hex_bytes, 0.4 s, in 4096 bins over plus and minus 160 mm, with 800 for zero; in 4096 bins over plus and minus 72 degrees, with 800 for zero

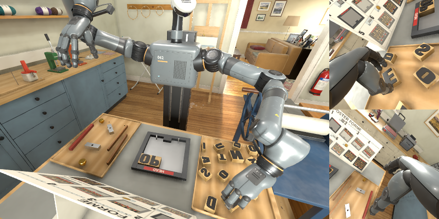R -286 145 545, 0 100 0, -29 0 -96, 96, tips 17 -13 122, 29 106 123, 6 107 125, -18 107 121. L 237 486 242, 0 100 0, 88 0 48, 48, tips 16 -14 124, 26 -79 124, 6 -79 125, -13 -40 67. Base. Camera 538, 1 55 84, 100 -2 0

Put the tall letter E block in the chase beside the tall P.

8008008008008008000008008008008008008008008008008008008007FF8018428008008006737FF8338008047B88008007B6801800800800800800800
